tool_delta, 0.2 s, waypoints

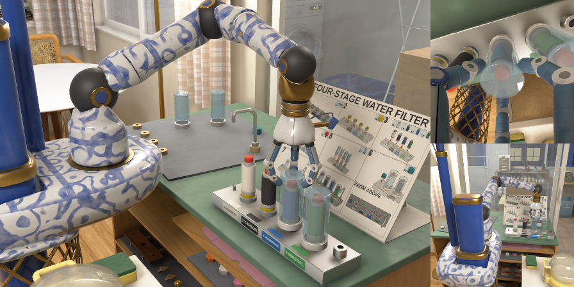R 164 497 1000, 1 100 0, -21 1 -98, 47, tips 0 -31 146, 27 15 147, -28 16 146. Base. Camera 659, 0 38 92, 100 1 0

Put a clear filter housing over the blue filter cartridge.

R500500501500499556486t500515495i480491492m519490492 B500500500
